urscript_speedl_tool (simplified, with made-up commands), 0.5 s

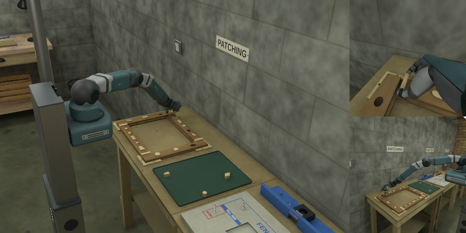R -14 1020 2064, -23 82 53, 92 0 39, 31, tips 15 15 124, 15 78 125, 6 44 69. Base. Camera 1073, 0 46 89, 100 0 0

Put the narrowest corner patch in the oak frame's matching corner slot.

speedl(in_tool([0.010, 0.001, 0.026, -0.02, 0.03, -0.04]), a=5)
rq_move(212)
set_thumb([0.000, 0.000, 0.000])
set_index([0.000, 0.000, 0.000])
set_middle([0.000, 0.000, 0.000])
set_base([0.000, 0.000, 0.000])
